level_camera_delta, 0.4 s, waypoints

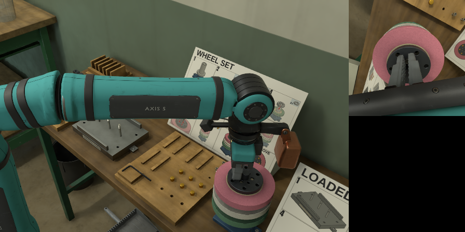R 153 635 572, 0 100 0, 9 0 100, 8. Base. Camera 1644, 0 62 78, 100 0 0

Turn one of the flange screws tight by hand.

R501499503500577500492 B500500500
